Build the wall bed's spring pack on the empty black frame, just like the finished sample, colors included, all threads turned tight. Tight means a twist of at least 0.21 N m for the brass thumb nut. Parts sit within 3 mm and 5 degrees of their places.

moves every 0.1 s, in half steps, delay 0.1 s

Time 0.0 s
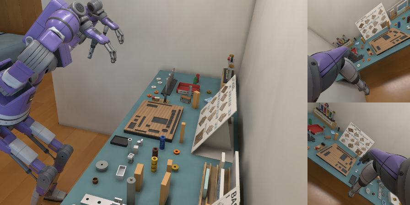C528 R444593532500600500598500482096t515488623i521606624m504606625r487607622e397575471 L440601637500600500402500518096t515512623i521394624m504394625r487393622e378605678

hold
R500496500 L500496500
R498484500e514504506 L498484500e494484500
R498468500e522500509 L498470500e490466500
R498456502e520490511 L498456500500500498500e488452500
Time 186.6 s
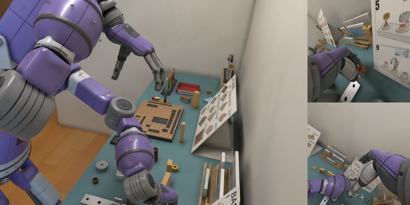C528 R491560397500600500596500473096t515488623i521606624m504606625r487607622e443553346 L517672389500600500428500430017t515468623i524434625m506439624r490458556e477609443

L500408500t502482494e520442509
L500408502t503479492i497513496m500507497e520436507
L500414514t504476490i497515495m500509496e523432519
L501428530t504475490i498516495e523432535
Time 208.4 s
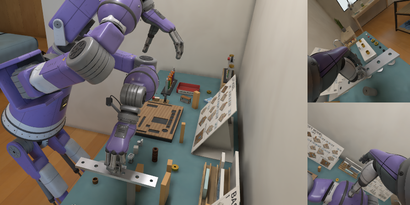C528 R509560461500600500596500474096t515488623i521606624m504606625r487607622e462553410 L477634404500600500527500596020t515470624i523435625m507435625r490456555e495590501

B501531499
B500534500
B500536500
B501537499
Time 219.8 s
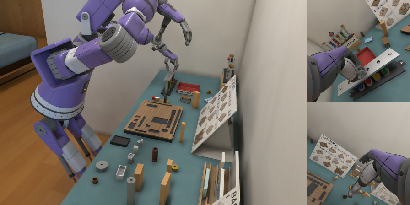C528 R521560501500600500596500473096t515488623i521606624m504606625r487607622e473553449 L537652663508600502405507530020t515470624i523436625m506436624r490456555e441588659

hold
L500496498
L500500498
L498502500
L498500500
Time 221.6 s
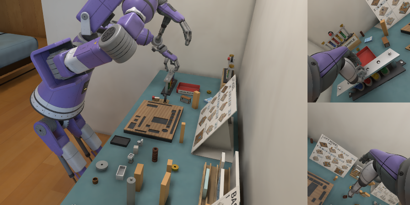C528 R521560501500600500596500473096t515488623i521606624m504606625r487607622e473553449 L537653663508600502405507530036t515478624i523428625m506428625r490460564e441588659

Li501500500r500500502
hold
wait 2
L500490500
L500480498
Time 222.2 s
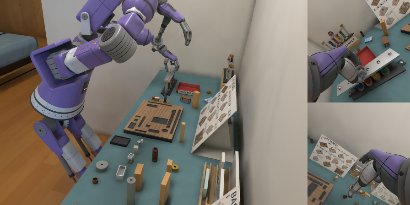C528 R521560501500600500596500473096t515488623i521606624m504606625r487607622e473553449 L537651663508600502405507530036t515479625i524428625m506428626r490460566e441588659

L498470488
L499464472500502500500t500502500i500497501m500498500
L498464448t500503500i500496501m500497500e486494500
L498472424500502500500i500497500e490494500
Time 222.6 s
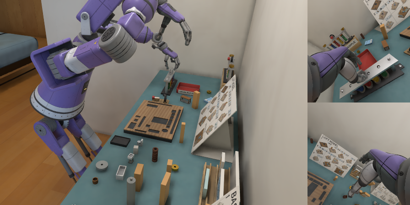C528 R521560501500600500596500473096t515488623i521606624m504606625r487607622e473553449 L537645658508600502405507530039t515480625i524426626m506426626r490460566e439586659

L497486398500504500500e494492500
L496498382500504502500
L496504372498504502500
L496506372498504502500
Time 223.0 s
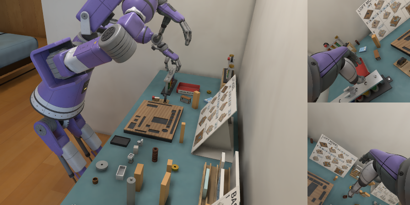C528 R521560501500600500596500473096t515488623i521606624m504606625r487607622e473552449 L536644634507600502406506533042t515482625i524425625m506425626r490460566e440584659

L496506368498504502500e540506499
L494506368498504502500e550512496
L496504370498504502500
L496506370498506502500
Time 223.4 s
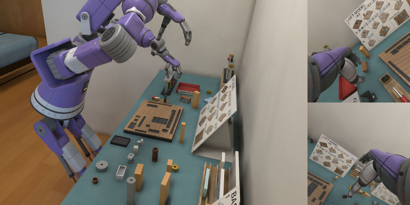C528 R521560501500600500596500473096t515488623i521606624m504606625r487607622e473553449 L536645607506600502407505535042t515482625i524425625m506425626r490460566e450585658

L496506368
L496506372500504502500
L496504370500504502500
L496506372500504502500e612516446
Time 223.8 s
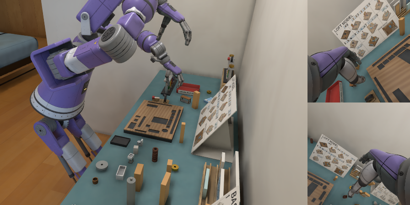C528 R521560501500600500596500473096t515488623i521606624m504606625r487607622e473553449 L535646580505600501408504539042t515482625i524425625m506425626r490460566e471589652

L494506370498504502500e612514434
L496504370498504500500e611514418
L496506372500504500500e605518409
L496504370500506500500e599516395
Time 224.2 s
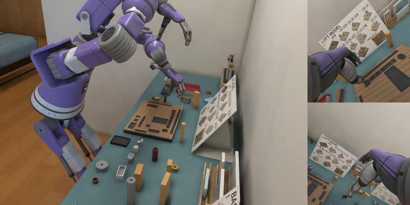C528 R521560501500600500596500473096t515488623i521606624m504606625r487607622e473553449 L535647553504600501409503541042t515482625i524425625m506425626r490460566e494592637

L494504368500506502500
L494506372
L494506372498504502500e560514380
L496506370e550508376
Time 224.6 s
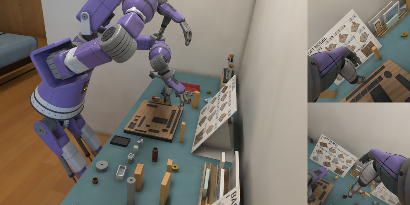C528 R521560501500600500596500473096t515488623i521606624m504606625r487607622e473552449 L534649525502600501410502544042t515482625i524425625m506425626r490460566e511595612

L496504372498504500500
L494506372500506500500
L494504372500506500500
L496506370500504500500e504504376
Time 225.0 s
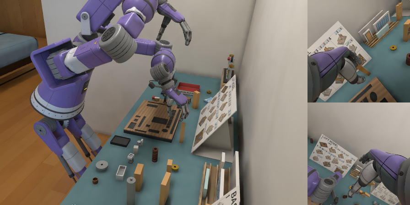C528 R521560501500600500596500473096t515488623i521606624m504606625r487607622e473553449 L533650498501600501412501547042t515482625i524425625m506425626r490460566e517598585

L496506370498504500500e494500378
L496506372498504500500e482502380
L496510380498504500500e472508389
L496516388498504500500e467508395
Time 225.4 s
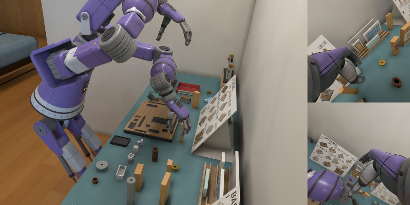C528 R521559501500600500596500473096t515488623i521606624m504606625r487607622e473552449 L532651471500600501413500549042t515482625i524425625m506425626r490460566e514598559

L497532412498504500500
L500546436
L501556466
L502554486
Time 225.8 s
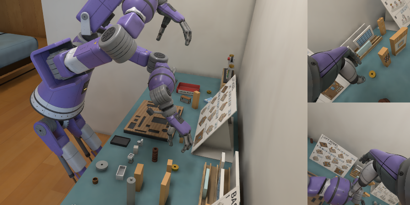C528 R521560501500600500596500473096t515488623i521606624m504606625r487607622e473553449 L531660456500600500414499551042t515482625i524425625m506425626r490460566e507603545

L502544498
L502530500
L502514502
hold
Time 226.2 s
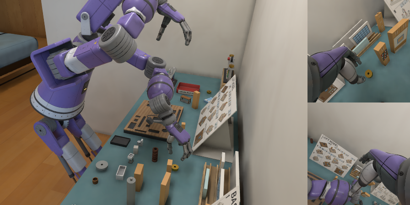C528 R521560501500600500596500473096t515488623i521606624m504606625r487607622e473553449 L532666456500600500414500551042t515482625i524425625m506425626r490460566e506607544

hold
hold
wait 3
L500510498
L498522494
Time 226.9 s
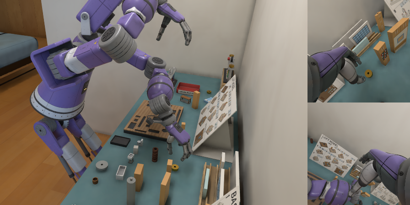C528 R521560501500600500596500473096t515488623i521606624m504606625r487607622e473553449 L532667456500600500414500551042t515482625i524425625m506425626r490460566e506607544

L496538490
L496546490e478536489
L494550492e476544491
L498544496e480536493
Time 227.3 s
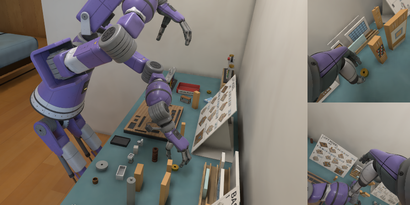C528 R521560501500600500596500473096t515488623i521606624m504606625r487607622e473553449 L531676454500600500414500551042t515482625i524425625m506425626r490460566e502614541

L500532498
L500520500
L500510500
hold
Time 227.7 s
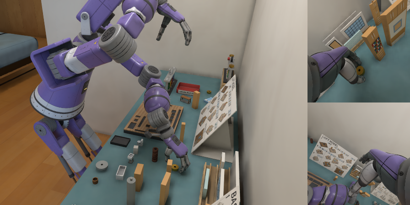C528 R521560501500600500596500473096t515488623i521606624m504606625r487607622e473553449 L531681454500600500414500551042t515482625i524425625m506425626r490460566e500617540

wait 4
L500500502
hold
hold
hold
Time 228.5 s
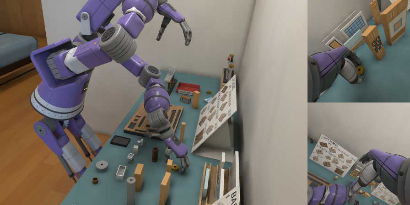C528 R521560501500600500596500473096t515488623i521606624m504606625r487607622e473553449 L531681454500600500414500551042t515482625i524425625m506425626r490460566e500617541

L500500500500504500500t500493500i500505500m500506500
Li500511500m500512500
Lm500508500
L500500500500498500500t500494500i500505500m500506500
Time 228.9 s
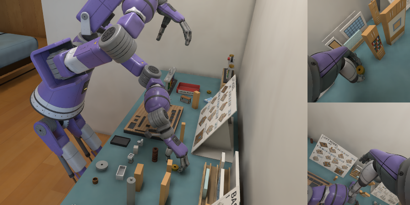C528 R521560501500600500596500473096t515488623i521606624m504606625r487607622e473553449 L531681454500600500415500552027t515476625i524433625m506434626r490460566e500617541

Lt500498500
Lt501484496i498507498m500508497r500500499
Lt503471489i497515495m500514493r500500497
Lt504468487i497517494m499516492
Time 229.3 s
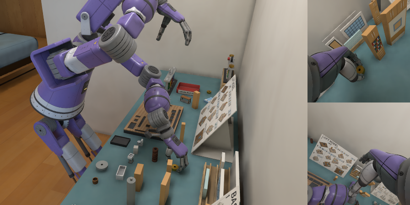C528 R521560501500600500596500473096t515488623i521606624m504606625r487607622e473553449 L531681454500600500414500551023t515473624i523434625m506436625r490460565e500617541

Lt503473490i498515495m499513494r500500497
Lt502474491i498516495m499514495r500500497
L500498498t502476492i499515496m500512496
L500490498t501478493i499513496m500511496r500500497
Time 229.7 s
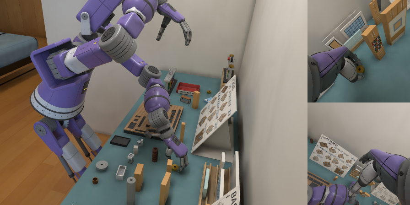C528 R521560501500600500596500473096t515488623i521606624m504606625r487607622e473553449 L531681454500600500414500551022t515472624i524434625m505436625r490460561e500617541

L500478500t501481494i499511497m500509496r500499497
L500460502t501485496i498509498m500508497
L500444500t501488497i498508498m500506498r500499498
L500424500t500489497i499507498r500499498
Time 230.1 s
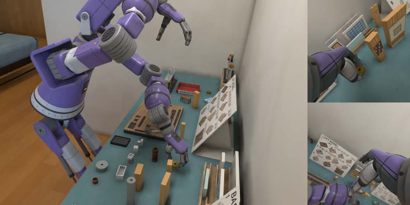C528 R521560501500600500596500473096t515488623i521606624m504606625r487607622e473553449 L531672454500600500414500551023t515473624i524435626m506436625r490458557e502614542

L500414502t500490497i499506498m501505498e522454507
L500414512r500499499
L501426528500498502500t501487497i499507498m500506498
L502442554t502481495i499509498m499508497
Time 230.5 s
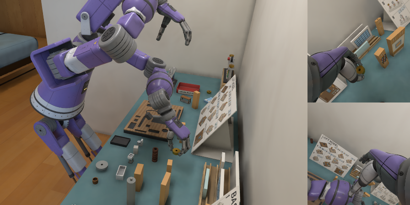C528 R521560501500600500596500473096t515488623i521606624m504606625r487607622e473553449 L531657457500600500414500551024t515474624i524435625m507436625r490457556e507606546

L502458576500496500500t502477493i498512497m499510496
L503480600502496500500e535492593
L504490618502496500500t502479494i498512496e534494611
L502496628502494502500t502480494e524500619
